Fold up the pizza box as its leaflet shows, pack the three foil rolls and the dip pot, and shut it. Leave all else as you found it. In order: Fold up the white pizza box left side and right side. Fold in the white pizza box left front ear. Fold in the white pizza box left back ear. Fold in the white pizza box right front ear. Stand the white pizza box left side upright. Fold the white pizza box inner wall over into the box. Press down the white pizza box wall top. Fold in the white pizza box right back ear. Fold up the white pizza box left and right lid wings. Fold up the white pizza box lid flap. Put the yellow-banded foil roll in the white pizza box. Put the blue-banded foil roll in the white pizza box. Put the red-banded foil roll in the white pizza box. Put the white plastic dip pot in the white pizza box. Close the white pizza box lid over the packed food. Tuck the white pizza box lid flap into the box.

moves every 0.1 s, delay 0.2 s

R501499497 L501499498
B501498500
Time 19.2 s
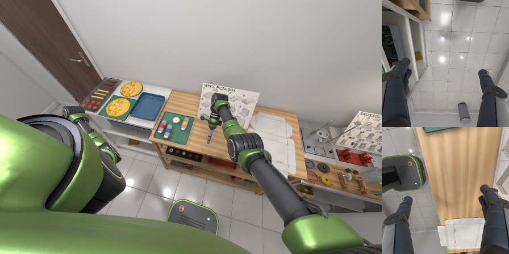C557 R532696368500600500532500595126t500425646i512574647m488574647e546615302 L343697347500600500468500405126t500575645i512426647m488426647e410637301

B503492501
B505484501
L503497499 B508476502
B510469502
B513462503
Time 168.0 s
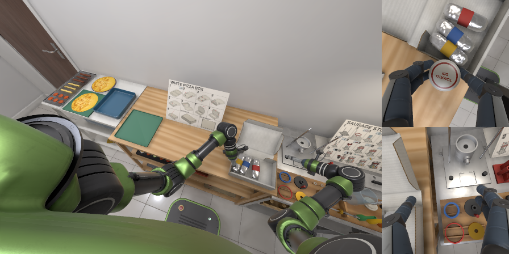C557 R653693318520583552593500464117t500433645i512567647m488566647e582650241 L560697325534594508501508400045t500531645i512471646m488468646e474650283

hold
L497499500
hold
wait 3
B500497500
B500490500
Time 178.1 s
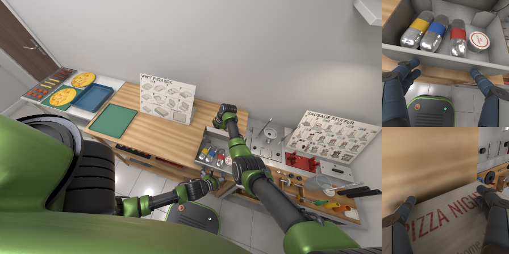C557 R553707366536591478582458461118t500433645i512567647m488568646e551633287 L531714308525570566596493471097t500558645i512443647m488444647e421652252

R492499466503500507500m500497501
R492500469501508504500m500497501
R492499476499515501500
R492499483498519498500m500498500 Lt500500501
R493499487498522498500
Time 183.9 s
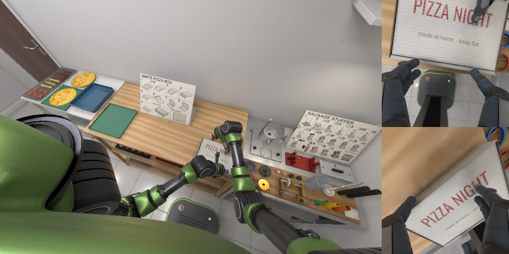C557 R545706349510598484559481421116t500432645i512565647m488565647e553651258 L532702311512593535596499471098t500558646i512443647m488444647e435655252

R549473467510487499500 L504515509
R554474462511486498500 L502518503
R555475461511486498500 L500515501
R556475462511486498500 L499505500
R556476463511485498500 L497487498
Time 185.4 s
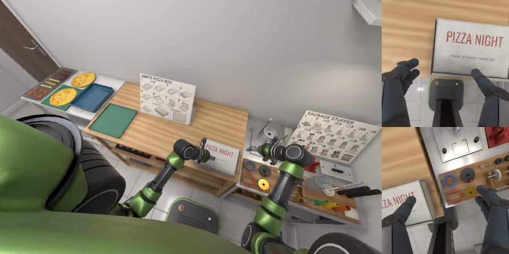C557 R592680321513597523586500448117t500432645i512567646m488566646e557656230 L515690326513592537594501465101t500560646i512442647m488441647e437655246

L447480518502500499500
L463487512
L480493506501500500500
hold
hold
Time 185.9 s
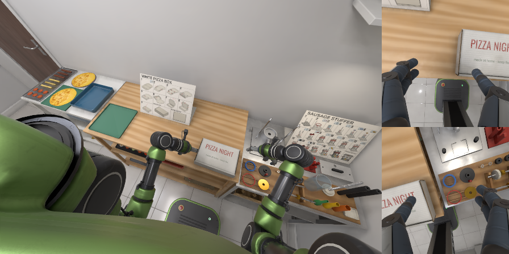C557 R592680321513597522586500448117t500432645i512567646m488566646e557656230 L491681335516591539593499464105t500562646i512440647m488440647e442654239

hold
hold
hold
hold
hold
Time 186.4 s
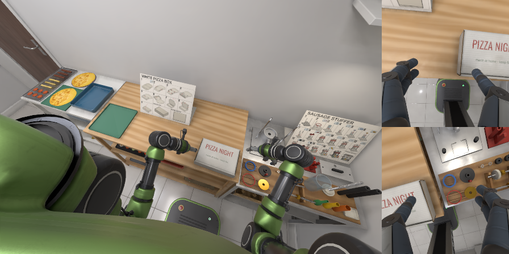C557 R592680321513597522586500448117t500432645i512567646m488566646e557656230 L490681335516591539593500464105t500562646i512440647m488440647e443654239

hold
hold
hold
hold
hold
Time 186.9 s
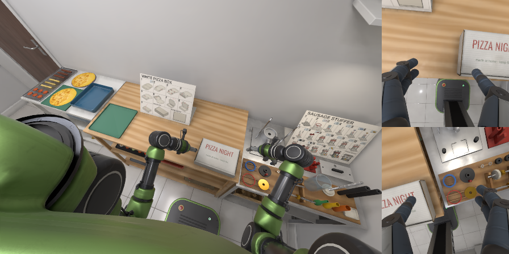C557 R592680321513597522586500448117t500432645i512567646m488566646e557656230 L490681335515591539593500464105t500562646i512440647m488440647e443654239

done
